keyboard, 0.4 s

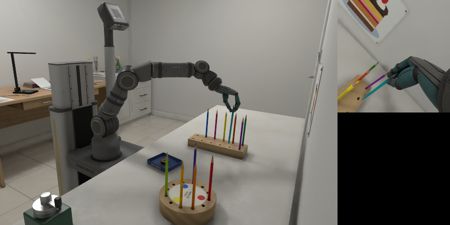R 277 264 976, 22 97 -12, 85 -25 -47, 1, tips 13 33 104, 20 46 105, 6 45 104. Base. Camera 1252, 1 28 96, 100 -3 0

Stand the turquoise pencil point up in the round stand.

> a27 r8 s32 k2 e2 l3 x1
